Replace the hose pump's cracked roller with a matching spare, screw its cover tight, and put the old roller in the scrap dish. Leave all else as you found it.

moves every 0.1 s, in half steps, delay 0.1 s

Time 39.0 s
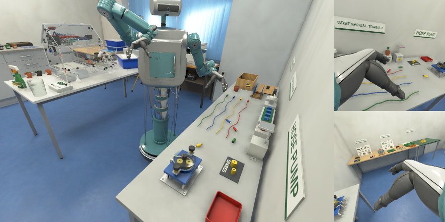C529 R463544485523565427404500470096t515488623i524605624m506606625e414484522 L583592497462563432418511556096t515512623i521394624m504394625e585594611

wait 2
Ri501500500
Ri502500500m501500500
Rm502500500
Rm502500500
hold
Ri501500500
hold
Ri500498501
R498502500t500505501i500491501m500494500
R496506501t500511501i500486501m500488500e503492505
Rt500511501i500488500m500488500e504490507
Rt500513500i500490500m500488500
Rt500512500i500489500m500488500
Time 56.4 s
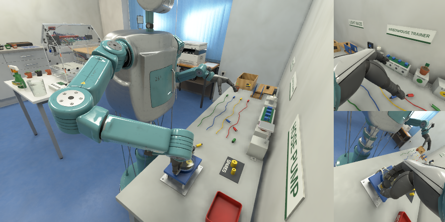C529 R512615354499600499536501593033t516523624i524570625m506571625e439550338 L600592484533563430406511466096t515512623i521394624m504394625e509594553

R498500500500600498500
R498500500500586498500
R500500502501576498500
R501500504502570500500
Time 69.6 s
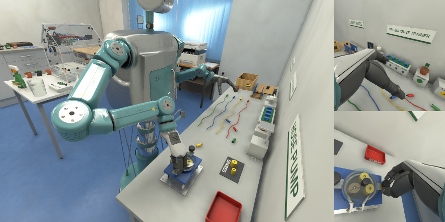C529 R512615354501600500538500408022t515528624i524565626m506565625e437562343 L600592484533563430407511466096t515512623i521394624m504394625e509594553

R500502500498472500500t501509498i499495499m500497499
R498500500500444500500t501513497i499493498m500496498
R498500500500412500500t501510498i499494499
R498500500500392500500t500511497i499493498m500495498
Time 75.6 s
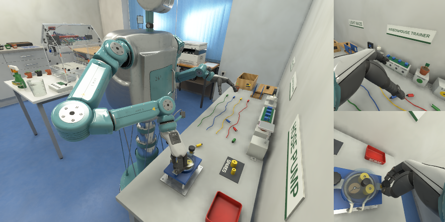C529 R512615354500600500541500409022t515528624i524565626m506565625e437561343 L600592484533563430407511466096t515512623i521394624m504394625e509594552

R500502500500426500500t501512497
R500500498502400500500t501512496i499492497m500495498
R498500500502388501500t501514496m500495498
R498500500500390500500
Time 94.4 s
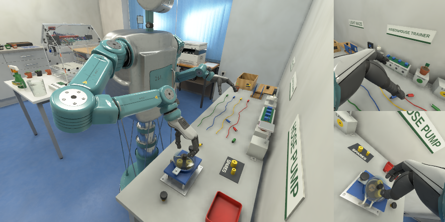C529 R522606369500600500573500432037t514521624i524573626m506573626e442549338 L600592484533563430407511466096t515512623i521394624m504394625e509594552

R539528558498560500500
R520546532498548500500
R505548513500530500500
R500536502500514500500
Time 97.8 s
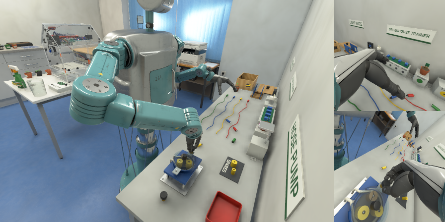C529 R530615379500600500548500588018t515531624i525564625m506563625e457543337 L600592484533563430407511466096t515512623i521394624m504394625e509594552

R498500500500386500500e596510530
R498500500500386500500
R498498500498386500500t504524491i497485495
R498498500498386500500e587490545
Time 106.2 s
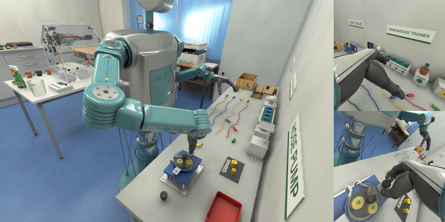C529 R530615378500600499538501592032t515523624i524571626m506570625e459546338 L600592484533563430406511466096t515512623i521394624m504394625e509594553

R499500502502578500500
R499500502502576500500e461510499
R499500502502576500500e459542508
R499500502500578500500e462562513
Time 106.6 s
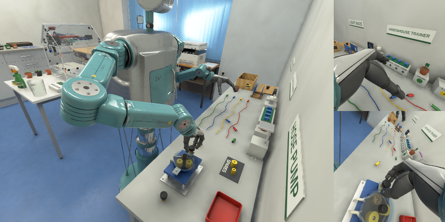C529 R530615379499600500584501555032t515523624i524571626m506570625e449544337 L600592484533563430407511466096t515512623i521394624m504394625e509594552

R500500500498588500500e478570520
R501500498498600499500
R504498499500608498500
R504498499500612498500t500501500i500499500
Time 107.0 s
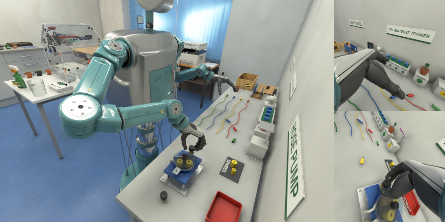C529 R529615379499600500600501495032t515523624i524571626m506570625e445558341 L600592484533563430407511466096t515512623i521394624m504394625e509594553

R502500500498614499500t500505500i500495500m500496500
R502500501498614500500i500495500e589570554
R500500502498596500500t500505500i500495500m500496500
R500500502498566500500t500504500i500494500m500496500
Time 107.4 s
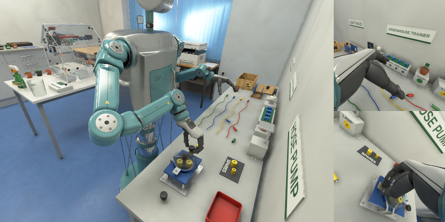C529 R530615379501600501565500424026t515526624i524567626m506568625e458572349 L600592484533563430407511466096t515512623i521394624m504394625e509594552

R500502500499536502500t500501500i500494500m500496500
Rt500499500i500500499m500496501
R498502500499492502500t501504499i499497499m500499500
R499502502500474500500t502511497i499495498m500498498
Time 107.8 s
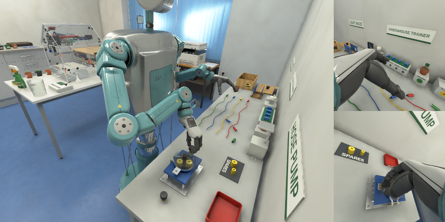C529 R530615379500600500538500408022t514527625i524564626m506564626e465577355 L600592484533563430407511466096t515512623i521394624m504394625e509594552

R500502500500446500500t502517496i499491498m500495497e462468462
R500500500500414500500t501514497
R500500500500394500500t501510498i499493499m500497499
R500500500500388500500t501512497i499492498m500496499
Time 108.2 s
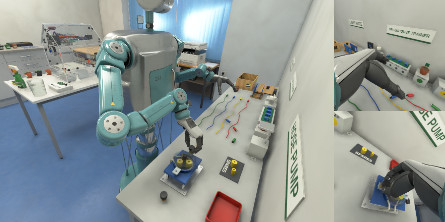C529 R530615379500600500569500428019t515529624i524564626m506564625e458571348 L600592484533563430407511466096t515512623i521394624m504394625e509594553

R498502500502386501500t501513496m500495498e433424461
R498502500502384501500t501515496i498490497m500494498
R498502500502396500500e486424475
R498500500502412500500e513426478
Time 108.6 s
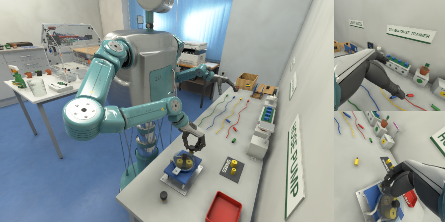C529 R530615379499600499600501501019t515530624i524564626m506564625e445557340 L600592484533563430407511466096t515512623i521394624m504394625e509594552

R500502500502424500500e529432483
R500502500500426500500
R500500498500426500500
R500502498500424502500
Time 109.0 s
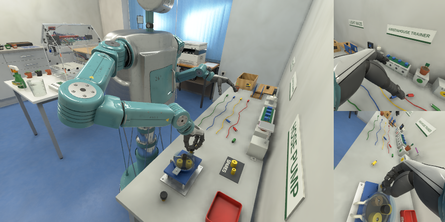C529 R530615379500600499583500556019t514530624i524564626m506564625e449544337 L600592484533563430407511466096t515512623i521394624m504394625e509594552

R500502500500416502500
R500500500500402500500
R500500500500390500500e585514520
R500500500500386500500
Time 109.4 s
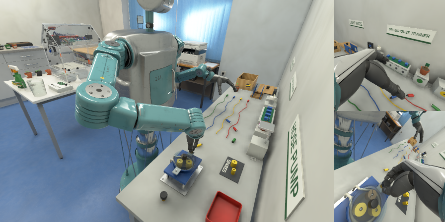C529 R530615379500600500536500593019t515530624i524564626m506564625e459546338 L600592484533563430407511466096t515512623i521394624m504394625e509594552

R500500500500386500500
R500500500500386500500e594500541
R498500500498386500500t502513496i499491497
R498500500498386500500t502514495m500494497e579490545
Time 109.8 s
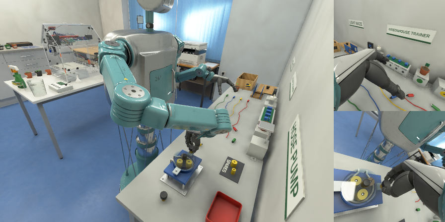C529 R530615379500600501457499590019t514530624i524564626m506564625e479548345 L600592484533563430407511466096t515512623i521394624m504394625e509594552

R498500500498404500500t501508498i499495499m500497499
R500500500500432500500t500501500i500501500m500501500
R500500498500462500500t500499500i500502500
R500500498500484500500i500502500m500502500
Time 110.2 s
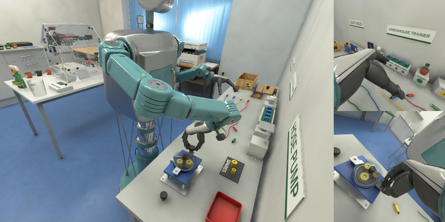C529 R530615379500600500410500543021t515528624i524564626m506564625e491546352 L600592484533563430407511466096t515512623i521394624m504394625e509594552

Rt500499500i500502500m500503500
Rt500498500i500503500m500503500
Rt500495500i500505500m500506500
Rm500504500
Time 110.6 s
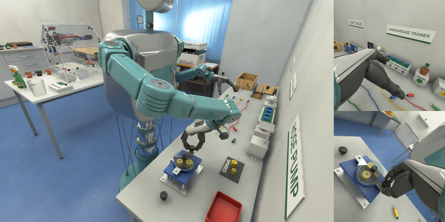C529 R530615379500600500407500536025t514527624i524567626m506567625e492546353 L600592484533563430407511466096t515512623i521394624m504394625e509594552

Rm500502500
R500500502500504500500t501499500
R500500502500518500500
R500502500500542500500e482500486
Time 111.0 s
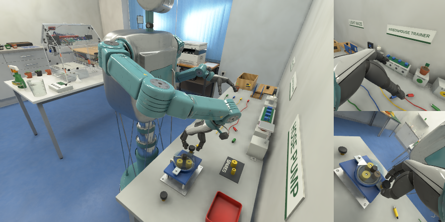C529 R530615379500600500407500537033t515523624i524571626m506571625e492546353 L600592484533563430407511466096t515512623i521394624m504394625e509594552

R500502498500574500500
R500500498500600500500
R500500498500610500500e421504455
R498500499500612500500
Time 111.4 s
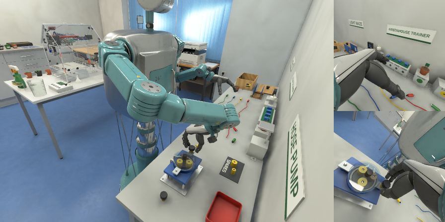C529 R531615379500600500435500576033t515522624i524571626m506571625e484547348 L600592484533563430406511466096t515512623i521394624m504394625e509594553

R498500500500612500500
R498500500501612498500e401492465
R500500498501614498500
R500498498500610498500
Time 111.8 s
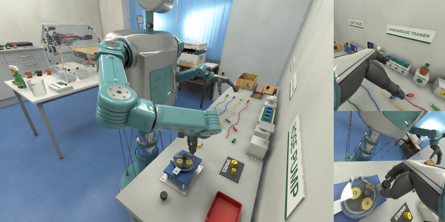C529 R530615379500600499510501599033t515522624i524571626m506571625e466547340 L600592484533563429406511466096t515512623i521394624m504394625e509594553

R498500500500594500500
R499498502502580500500
R499500502502576500500
R499500504502576500500e462524503
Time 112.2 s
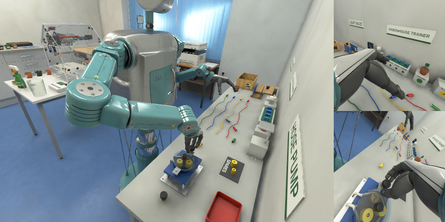C529 R530615379499600499572501569033t515522624i524571626m506571625e452544337 L600592484533563430406511466096t515512623i521394624m504394625e509594553

R499500504502576500500e462554511
R500500500500584500500e469572518
R501500498498596500500
R501500498498606499500
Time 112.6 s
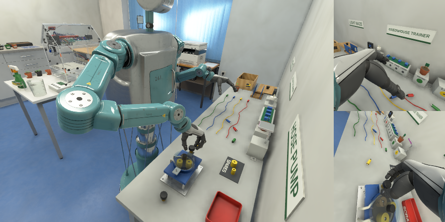C529 R530615379499600500598501521033t515522624i524571626m506571625e444552339 L600592484533563430406511466096t515512623i521394624m504394625e509594552

R504498499498610499500
R502500500500614498500t500504500i500495500m500497500
R502500501500614498500t500505500i500494500m500496500
R500500502498604500500t500505500i500494500m500495500
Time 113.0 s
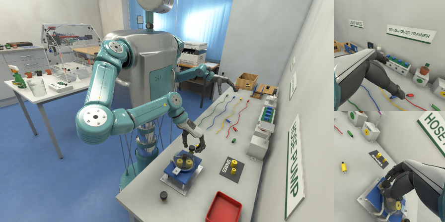C529 R530615379500600501584501446032t515523624i524570626m506570625e452566345 L600592484533563430407511466096t515512623i521394624m504394625e509594553

R500500502499578502500t500505500i500493500m500495500
R500500502499548502500t500504500i500493500m500495500e544522530
R498502500499522502500t500499500i499499499m500498500
R498502500499502502500t501505499i499496498m500498499
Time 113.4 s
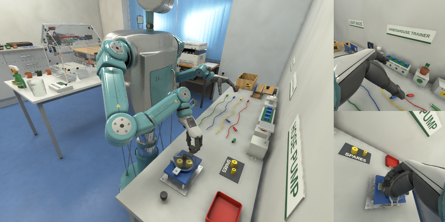C529 R530615379501600501541500409021t515528625i525564626m506565626e465577354 L600592484533563430407511466096t515512623i521394624m504394625e509594553

R498502500499482502500t501511497i498494498m500496498
R498502500498458500500t502516495i498490497m500494497
R498500500500426500500
R500500498500400500500t501515496i498490497m500493498e421436445
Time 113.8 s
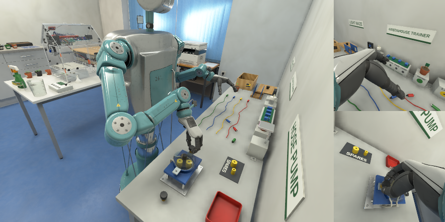C529 R530615379500600500550500414020t516529624i524564626m506564625e463575352 L600592484533563430407511466096t515512623i521394624m504394625e509594553

R500500498500386500500
R498500499500386502500t500515496
R498502500500388502500
R498502500502392500500e473428472
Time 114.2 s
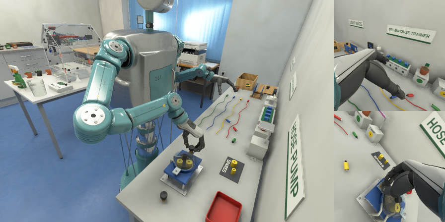C529 R530615379499600499596500471019t516530624i524564626m506564625e448562342 L600592484533563430407511466096t515512623i521394624m504394625e509594552

R498500500502404500500e500424475
R498500499502418500500e522426480
R500502498502426500500
R500502498500428500500e536468495
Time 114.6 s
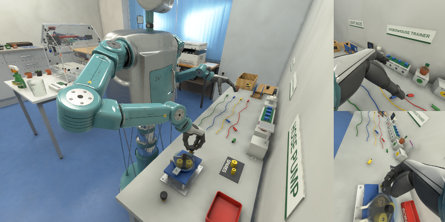C529 R530615379500600499592501539019t515530624i524564626m506564625e447547337 L600592484533563430407511466096t515512623i521394624m504394625e509594552

R500500498500426500500
R501502498500422502500
R501500498500408502500
R500500498500394500500
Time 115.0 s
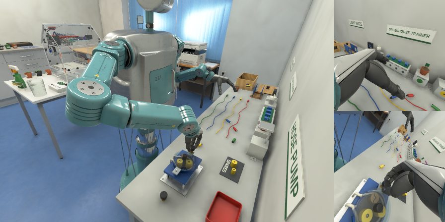C529 R530615379500600500560500580019t515530624i524564626m506564625e454544337 L600592484533563430407511466096t515512623i521394624m504394625e509594552

R502500500500388500500e591516525
R502500500500386500500
R500500500500386498500e600500537
R500500502500386498500
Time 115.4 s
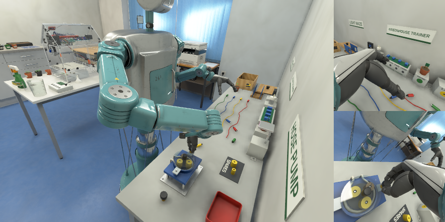C529 R530615379500600500486500599019t515530624i524564626m506564625e471547342 L600592484533563430407511466096t515512623i521394624m504394625e509594552

R500500502498386500500
R500500502498392500500t501512497i499493498m500495498e574490544
R500500502498416500500t500504499i500498499m500499499
R500500500498446500500t499500500i500501500m500501500
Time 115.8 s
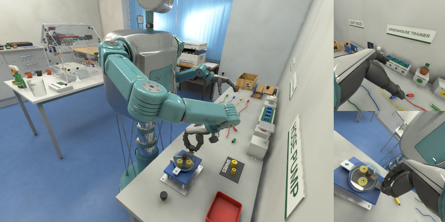C529 R530615379500600501419499559019t516529624i524563626m506564625e489546350 L600592484533563430407511466096t515512623i521394624m504394625e509594552

R500500500498474499500t499499500i500501500m500502500
Rt499499500i500502500m500502500
R500502500500498500500t499498500i500502500m500503500
Rt499495500i500506500m500505500
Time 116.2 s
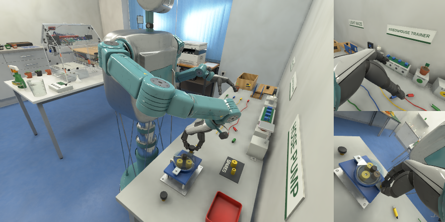C529 R530615379500600500407500537023t516527625i524565626m506566625e492545353 L600592484533563430407511466096t515512623i521394624m504394625e509594552

hold
R500500500t500497500
hold
R500500500500512500500
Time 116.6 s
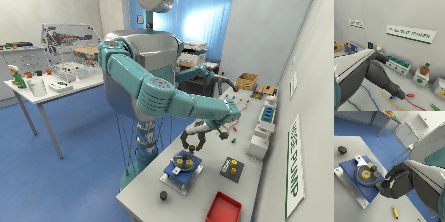C529 R530615379500600500407500536033t515522625i524571626m506570625e492545353 L600592484533563430407511466096t515512623i521394624m504394625e509594552

R502500500500528500500
R501500498500558498500
R500500498500588498500e448504465
R498500499500606500500
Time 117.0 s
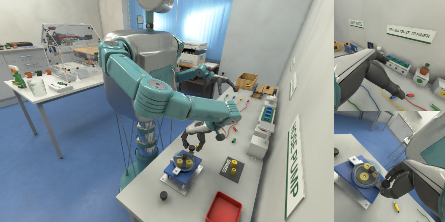C529 R531615379500600500417500555033t515522625i524571626m506570625e489546351 L600592484533563430407511466096t515512623i521394624m504394625e509594553

R500500498500612500500
R500500500502614500500e410498458
R500500500502614500500
R498500500502612500500
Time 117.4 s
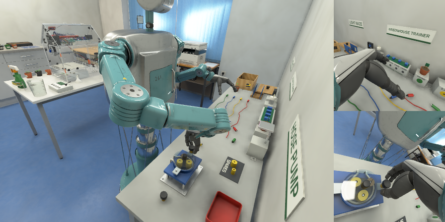C529 R531615379500600499480501598033t515522625i524571626m506570625e473547342 L600592484533563430406511466096t515512623i521394624m504394625e509594553

R498500499500612500500
R498498499500602498500e423476482
R498498500501588498500
R499500502502578500500
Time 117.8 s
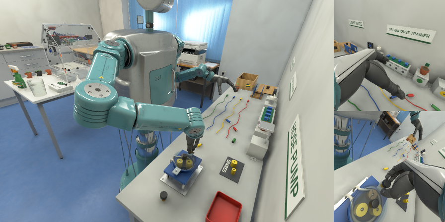C529 R530615378499600499556501583033t515522625i524571626m506570625e455544337 L600592484533563430406511466096t515512623i521394624m504394625e509594552

R499500504502576500500e463516501
R499500504502576500500e461544508
R500500500500578500500e465566515
R501500498500588500500
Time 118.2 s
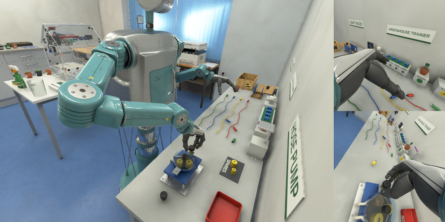C529 R530615379499600500591501541033t515522625i524571626m506570625e447546337 L600592484533563430406511466096t515512623i521394624m504394625e509594553

R501500498500600500500
R504498499500610498500
R502500500498614499500t500503500i500497500m500499500
R502500501498614499500t500507500i500494500m500495500
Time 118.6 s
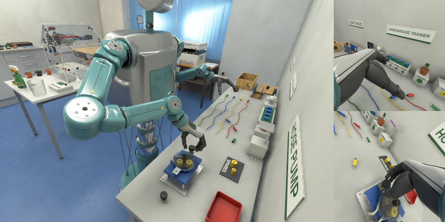C529 R530615379499600501597501474033t515522625i524571626m506570625e447559341 L600592484533563430407511466096t515512623i521394624m504394625e509594552

R502500501498612500500i500494500
R500500502498592500500t500506500i500493500m500495500
R499500502499564502500t500501500i500493500m500495500
R500502500499534502500i500498499m500495500
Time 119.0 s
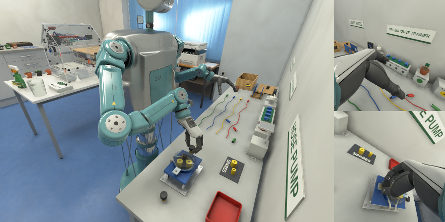C529 R530615379501600501552500414022t514528625i524565626m506566625e462574351 L600592484533563430407511466096t515512623i521394624m504394625e509594552

R500502500t501506498i499496498m500498499
R499502502498490500500t502513497i498494498m500497498
R499502502500472500500t502517495i498492498m500495497
R500500500500442502500t502512497i499492498m500496498e458464463
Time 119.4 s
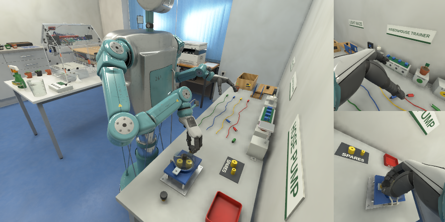C529 R530615379500600500541500409020t514529624i524564626m506564625e466576354 L600592484533563430407511466096t515512623i521394624m504394625e509594552

R500500498500412502500
R500500498500392500500
R500500500500386500500t501514496m500495498e418428452
R498500500502388500500t501515495i498491497m500494498
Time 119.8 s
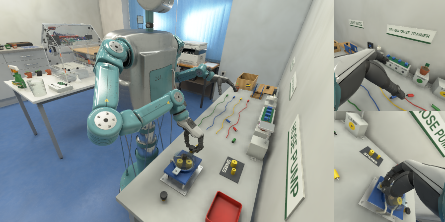C529 R530615379500600500583500444019t515529624i525564626m506564625e453566345 L600592484533563430406511466096t515512623i521394624m504394625e509594552

R498502500502390501500t501516495i498490497
R498502500502398500500e485438479
R500500500502410500500
R500500498502418500500m499493497
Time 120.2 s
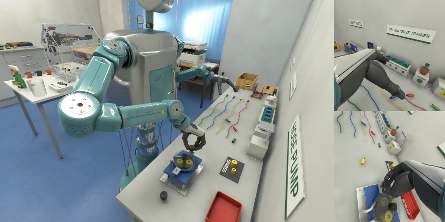C529 R530615379500600499598501519019t514530624i525564626m507565625e444553339 L600592484533563430407511466096t515512623i521394624m504394625e509594552

R500500498500420500500
R500500500500420500500
R500500500500416500500
R500500500500404500500
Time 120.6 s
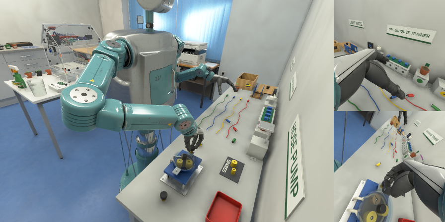C529 R530615379500600500572500570019t514530624i525564626m506564625e450548338 L600592484533563430407511466096t515512623i521394624m504394625e509594552

R500500500500394500500
R500500500500388500500
R500500502500386500500e600502529
R500500502498386500500
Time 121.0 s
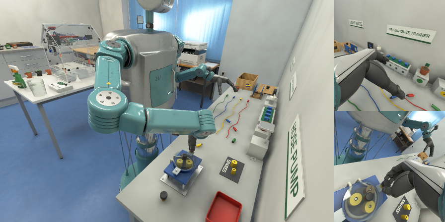C529 R530615379500600500507500600019t514530624i524564626m506564625e465551341 L600592484533563430407511466096t515512623i521394624m504394625e509594552

R500500502498386500500e594490541
R500500502498386500500e587484543
R500500500498390500500t502512497i499492498m500495499
R500500500498416500500t500504499i499497499m500499499
